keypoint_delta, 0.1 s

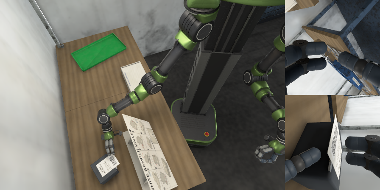R -227 1037 217, 23 20 -95, 5 -98 -20, 30, tips 0 -23 128, 12 24 130, -12 24 130. L 570 988 172, -70 53 -49, 71 60 -37, 14, tips 0 16 129, 12 -15 131, -12 -14 130. Base. Camera 1114, -4 86 52, 100 5 0

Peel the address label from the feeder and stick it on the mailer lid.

R503502489499493497499506500t500506498i500495499m500495499 L500500500503503498497497502t500499500i500500501m500500500 B500500500
